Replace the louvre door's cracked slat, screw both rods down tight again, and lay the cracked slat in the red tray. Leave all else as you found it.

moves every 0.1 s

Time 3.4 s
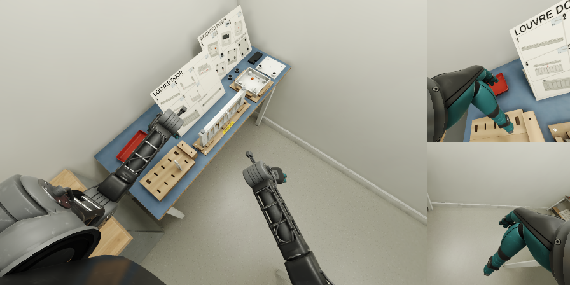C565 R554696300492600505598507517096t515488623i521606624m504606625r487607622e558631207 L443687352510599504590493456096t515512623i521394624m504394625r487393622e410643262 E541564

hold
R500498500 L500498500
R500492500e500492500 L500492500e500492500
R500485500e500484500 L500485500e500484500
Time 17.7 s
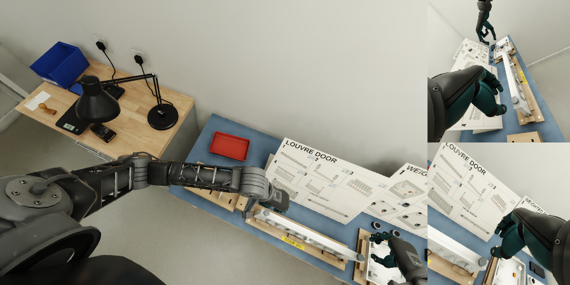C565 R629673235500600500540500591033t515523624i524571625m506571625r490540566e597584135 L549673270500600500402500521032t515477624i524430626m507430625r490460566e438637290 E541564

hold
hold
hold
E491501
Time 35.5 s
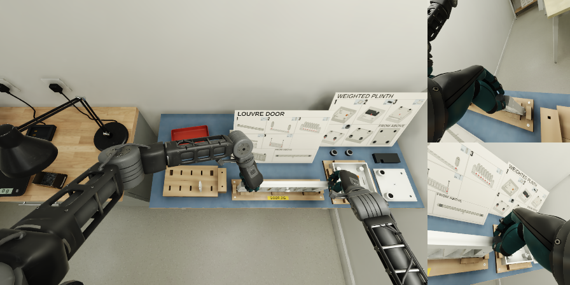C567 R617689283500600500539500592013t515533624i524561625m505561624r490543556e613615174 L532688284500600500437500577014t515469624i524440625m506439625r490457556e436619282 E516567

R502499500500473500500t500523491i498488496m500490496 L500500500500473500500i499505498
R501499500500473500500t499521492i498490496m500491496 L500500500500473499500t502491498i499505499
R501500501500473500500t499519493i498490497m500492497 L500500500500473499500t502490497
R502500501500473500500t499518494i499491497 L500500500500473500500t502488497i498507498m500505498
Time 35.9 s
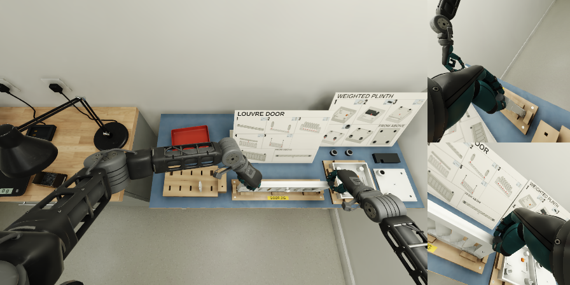C567 R617689283500600499500501600013t514533624i523561625m505561625r490543556e621603178 L532688285500600500411500546014t516469624i524440626m506439625r490457556e426622279 E516567

R502500500500474500500t500517494 L500500500500474500500
R502500500500474500500t499517494i499492497m500492497 L500500499500474500500t502489497
R502500500500473500500t499516495m500493497 L500500499500473500500t502490497i499506498
R501500501500473500500 L500500500500473500500m500504498
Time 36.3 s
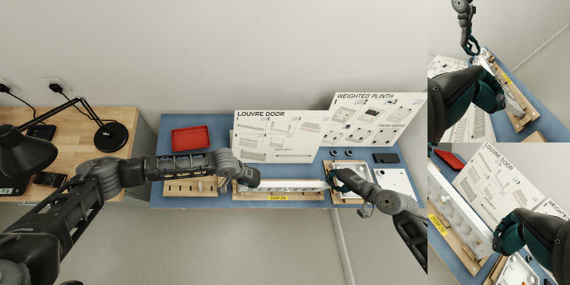C567 R618689283500600500462500592013t515533624i524561625m506561625r490543556e623601182 L532688284500600500400500508014t516469624i524440626m506439625r490457556e420626274 E516567

R501500501500473500500t499517494 L500500500500473500500t502491498m500504499
R501500501500473500500 L500500500500473500500
R500500501500473500500 L500500500501473500500t502490497
R500500501500473500500t500518494m500492497 L500500499501473500500e504515476
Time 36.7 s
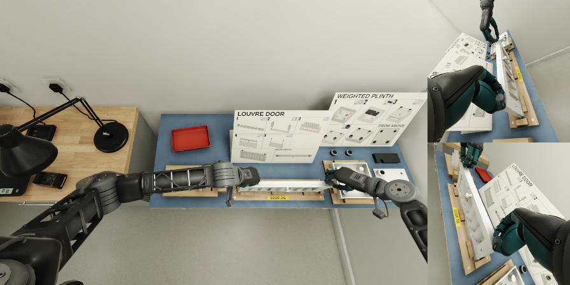C567 R618689283500600500429500570013t514533624i524561625m506562625r490543556e620606189 L532688285500600500405500468014t516469624i524440626m506439625r490457556e419633265 E516567

R500500501499473500500 L501500499500473501500t502492498i499505499
R499500501499473500500t500519493i498491497m500491496 L501500500500473501500m500503498
R499500500499473500500 L501500500500473500500
R499500500499473500500 L500501499500473500500t502492498m500503499r500500501
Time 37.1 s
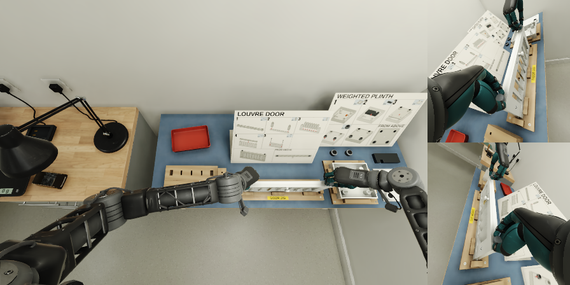C567 R618689284500600500407500537013t514533624i523561625m506562625r490543556e617609199 L532688285500600500425500434015t516469624i524440626m506439625r490457556e423639254 E516567

R499500501500473500500 L500500500500473501500t502493498i499504498m500502499
R499500501500473500500 L500500500501474501500r500501502
R498500500499472499500 L501501500501474501500m500502499
R498500500499472499500 L501500499500473500500t502490498m500503499e523505483
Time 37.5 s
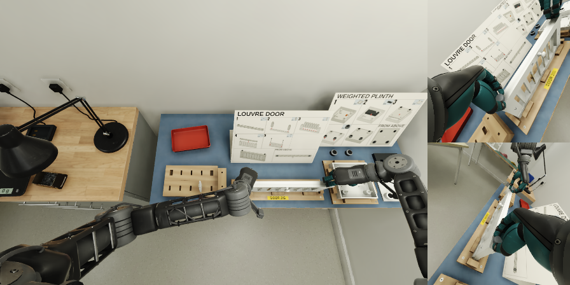C567 R618689284500600500400500497013t514533624i523561625m506561624r490543556e614610211 L532688285500600500457500410015t515470624i524440625m506439625r490458558e431643244 E516567

R499500501499473500500 L501500499500473500500t502486496i499506498m500505498
R499500501499473500500 L501500500500474501500t503483495i499508498m500507498r500499499
R498500500500473499500 L501500500500473501500t503484495
R498500500500473499500 L501500499500473500500t503485496m500506498r500499498e526498494
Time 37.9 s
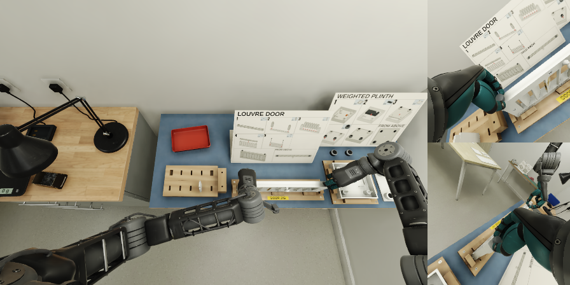C567 R618689284500600501409500458013t514533624i523561625m506561624r490543556e610609221 L532688285500600500496500400014t515469624i524440625m506439625r490457557e441644237 E516567

R499500500499473500500 L501501499500474500500t503487496i498506498m500505498e523495506
R498500501499473500500 L500501501500474501500t503489497i499505498m500504498e523493512
R499500500500473499500 L500501499500473501500t503491498i499504499m500503499e523491513
R499500499500475499500 L500501499500475501500t503492498e521491512
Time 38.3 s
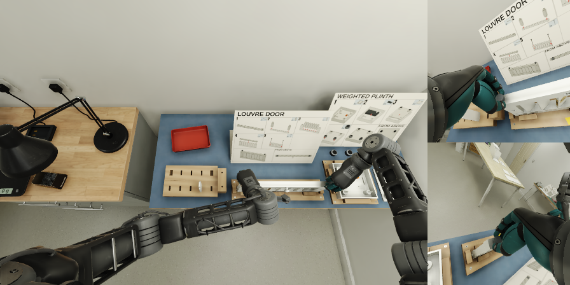C567 R618689284500600501432500426013t514533624i523561625m506561624r490543556e608607228 L531688285500600501535501406014t515469624i524440625m507439625r490457556e450642240 E516567

R499500499499484499500 L500500500499485501500r500500501
R500499500499494500500 L500501500499495500500t502493498
L500501499i499503499m500502499r500501502
Lt502494499
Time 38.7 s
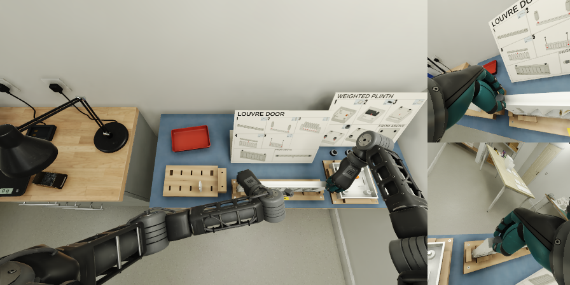C567 R618689283500600500444500417013t514533624i523561625m506561624r490543556e607607229 L531688285500600500548500412015t515469624i524440626m507439625r490457557e454640242 E516567

Rt501515495i499493498m500493497 Lt502495499i499502499
Rt500505498i500498499m500498499 Lt501499500i500501500m500501500r500499500e499499506
R500498500500505500500t500499500i500501500m500501500 L500499500500505500500t500501500i500499500m500499500r500499499e494498513
R500490500500524500500t500497500i500503500m500503500 L500491501500524500500t500503500i500497500m500497500
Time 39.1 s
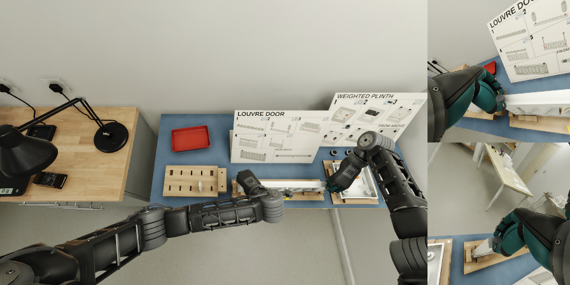C567 R618688284500600500438500422017t514531624i524562625m506563625r490543556e607607229 L531688285500600500541500409017t516471625i524438626m507438626r490457557e453640244 E516567

R500483500500545500500t500495500i500505500m500505500 L500483501500544500500t500505500i500495500m500495500
R500486499500555500500t501492500i500508500m500507500r500498504e522500460 L500486500499555500500t500509500i500490500m500491500r500502504
R500495499501558500500t501494500i500506500r500497506 L500494500499557500500t500505500i500493500m500493500r500501505e448490536
R500499500501558501500i500503501m500503501r500498508 L500499500500558500500m500496500r500501505e452483538
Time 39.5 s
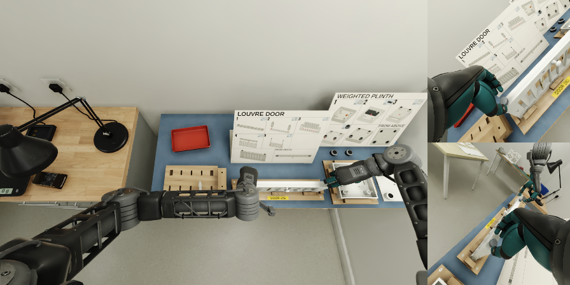C567 R618684283501600500400501490031t515524624i524570625m506570625r490540561e615607214 L532683285499600500463500407033t515478625i524430626m507429625r490458561e433638257 E516567

R501500500501558501500 L500500500500558499500r500501505
R501500500501559501500r500500504 L500500500499558499500
R501500499501557501500 L500499500499556499500r500501503e478464544
R501499499501550501500 L500499502499549499500
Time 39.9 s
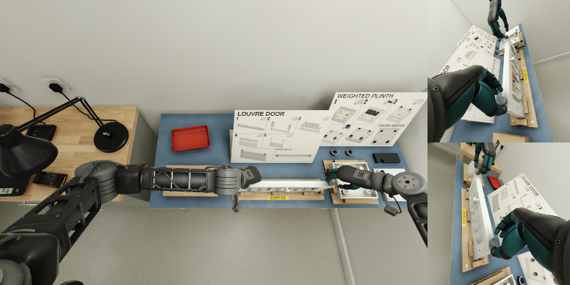C567 R618684283501600499426502567032t515523624i524570626m506570626r490540566e621605191 L531683284499600501406500466033t515477625i524430626m507429625r490460565e419626274 E516567

R500499501502542501500e510479470 L500499503499541499500
R500500500502538500500 L501499502499537499500
R500500499501534500500 L501499502499534500500
R498500500501531501500e501494487 L501499502499531500500
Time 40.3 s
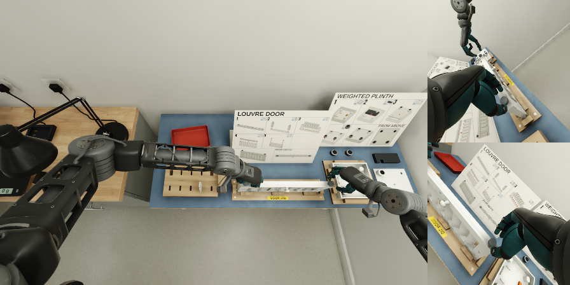C567 R618684283501600499472501596032t515523624i524570626m506570626r490540566e625597181 L531683285500600501402500519033t515477625i524430626m507429625r490460566e420613286 E516567

R498500500501529501500e494509486 L501500501499530500500
R498501500501530501500e486524483 L500500500499530500500
R500500500500534501500e477536482 L501500500499533500500
R501500499500538500500 L501500500500537500500
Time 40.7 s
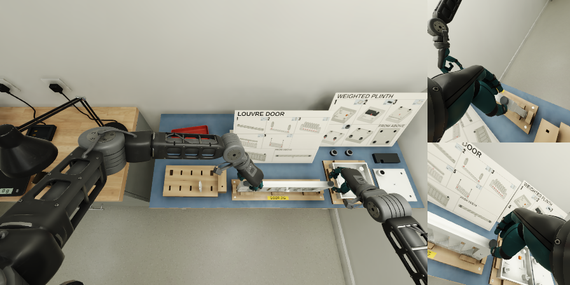C567 R617684284499600500519500598032t515523624i524570626m506570626r490540566e619606174 L532683285500600500421500562033t515477625i524430626m507429625r490460566e428609290 E516567

R502500499500542499500 L501499500500541500500
R501500500500549500500 L500500500500548500500
R501500501500555500500 L500500500500555500500
R500500501499558500500e454546532 L501500500500558500500
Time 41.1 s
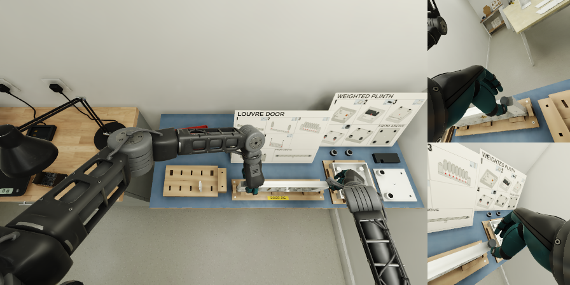C567 R618684284499600501580500560032t515523624i524570626m506570626r490540566e602626175 L532683284501600500484500599033t515477625i524430626m507429625r490460566e447608289 E516567

R499500501499558500500 L501500500500558500500
R498500501499556500500 L501500500501556500500
R497501501499553500500 L500500500501553501500
R497502501498546500500e473509548 L500502501501546501500e533497481
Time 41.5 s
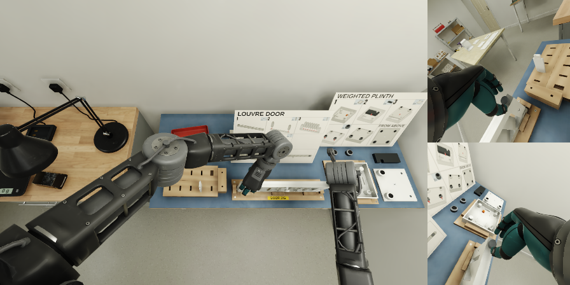C567 R618683284500600501600501492032t515523624i524570626m506570626r490540566e584639194 L532683284501600499553501585033t515477625i524430626m507429625r490460566e469603282 E516567

R498503502498537500500 L500504501502538501500
R499506501499528500500 L499508500502529501500
R498509501499521500500 L500509500501521500500e509505488
R499510501499511500500 L500510500500511500500
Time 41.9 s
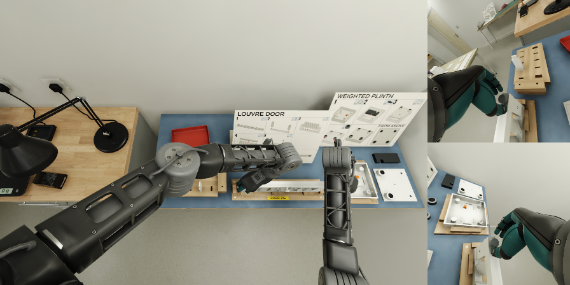C567 R618686284500600500585500447032t515523624i524570626m506570626r490540566e577639208 L532686284500600499586500551033t515477625i524430626m507429625r490460566e476604276 E516567

R499509501 L500509500501504500500
R500506500500500500500 L500506500
hold
hold
Ri500498500m500498500 Lt500498500i500502500m500502500
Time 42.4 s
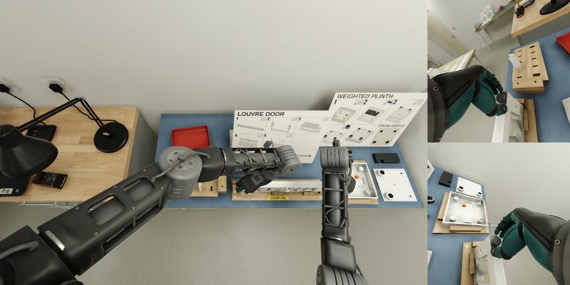C567 R618688284500600500584500446032t515523624i524570626m506570626r490540566e576639209 L532688284500600500587500550033t515477625i524430626m507429625r490460566e477606275 E516567

R500500500500499500500t500510501i500494500m500495500 L500500500500499500500t500494500i500506500m500505500
Rm500495500 Lm500505500
R500499500500498500500t500504500i500494500m500494500 L500500500500498500500t499495500i500506500m500505500
R500499500500498500500t500502500i500497500m500497500 L500500500500497500500t499495500i500505500m500506500
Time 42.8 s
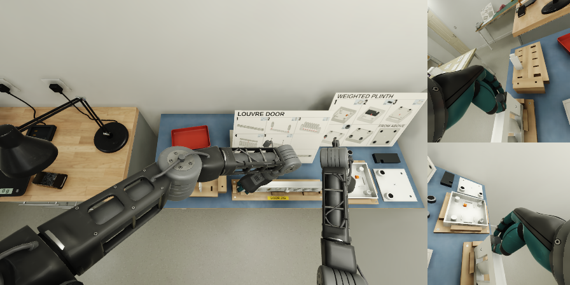C567 R618688284500600500585500448019t515530625i524563626m506564626r490540566e577639208 L532688284500600500585500552021t515471625i524436626m507435626r490460566e477606275 E516567

R501500500500497500500t501508498i500496499m500497499 L500500500500496500500t500495500
R500500500500493500500t502516495i499494498m500495497r500500497 L500500500500494500500t501491497i499506498m499504498r500500499
R500500499500485500500t502521493i499492497m500493496 L500500501499486500500t502485495i499508497m499506497r500500497
R501500498500478500500t502517494m500494497r500500497 L500500501499478500500t502488496i499506498m499504498
